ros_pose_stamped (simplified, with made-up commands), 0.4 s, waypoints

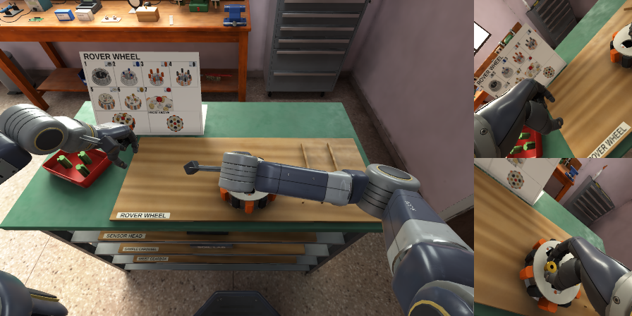R 452 5 95, 0 0 -100, 100 -9 0, 18, tips 16 29 124, 24 62 125, 6 62 124, -10 41 56, -22 41 51. L 474 296 174, 0 0 -100, -96 26 0, 23, tips 15 -20 125, 15 -73 126, 7 -44 74, -10 -40 66, -21 -39 60. Base. Head 0 52. Camera 108 3 638, 61 0 -79, 0 -100 0
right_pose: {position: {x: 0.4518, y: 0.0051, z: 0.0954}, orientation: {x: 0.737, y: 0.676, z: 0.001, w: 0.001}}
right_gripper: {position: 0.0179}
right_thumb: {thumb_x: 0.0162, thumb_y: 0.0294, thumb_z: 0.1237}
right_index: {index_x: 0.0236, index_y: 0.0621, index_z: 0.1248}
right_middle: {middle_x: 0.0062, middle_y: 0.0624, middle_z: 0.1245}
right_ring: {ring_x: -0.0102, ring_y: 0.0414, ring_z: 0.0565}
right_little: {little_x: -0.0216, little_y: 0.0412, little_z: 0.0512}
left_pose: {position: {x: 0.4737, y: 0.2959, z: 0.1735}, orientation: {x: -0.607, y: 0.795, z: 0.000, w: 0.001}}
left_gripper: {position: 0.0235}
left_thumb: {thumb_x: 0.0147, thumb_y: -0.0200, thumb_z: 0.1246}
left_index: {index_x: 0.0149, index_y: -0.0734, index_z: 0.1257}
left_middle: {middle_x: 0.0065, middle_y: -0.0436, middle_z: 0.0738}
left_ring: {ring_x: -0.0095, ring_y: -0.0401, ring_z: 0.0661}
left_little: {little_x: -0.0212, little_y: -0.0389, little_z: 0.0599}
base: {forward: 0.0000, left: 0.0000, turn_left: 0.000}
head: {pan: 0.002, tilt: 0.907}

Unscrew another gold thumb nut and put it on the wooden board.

right_pose: {position: {x: 0.4517, y: 0.0042, z: 0.0949}, orientation: {x: 0.390, y: 0.921, z: 0.000, w: 0.000}}
right_gripper: {position: 0.0030}
right_thumb: {thumb_x: 0.0166, thumb_y: 0.0488, thumb_z: 0.1173}
right_index: {index_x: 0.0219, index_y: 0.0534, index_z: 0.1222}
right_middle: {middle_x: 0.0060, middle_y: 0.0537, middle_z: 0.1208}
right_ring: {ring_x: -0.0103, ring_y: 0.0425, ring_z: 0.0559}
right_little: {little_x: -0.0210, little_y: 0.0405, little_z: 0.0515}
left_pose: {position: {x: 0.4744, y: 0.2954, z: 0.1735}, orientation: {x: -0.607, y: 0.795, z: 0.001, w: 0.001}}
left_gripper: {position: 0.0232}
left_thumb: {thumb_x: 0.0149, thumb_y: -0.0201, thumb_z: 0.1246}
left_index: {index_x: 0.0145, index_y: -0.0732, index_z: 0.1258}
left_middle: {middle_x: 0.0064, middle_y: -0.0429, middle_z: 0.0737}
left_ring: {ring_x: -0.0096, ring_y: -0.0401, ring_z: 0.0657}
left_little: {little_x: -0.0206, little_y: -0.0389, little_z: 0.0600}
head: {pan: 0.003, tilt: 0.907}
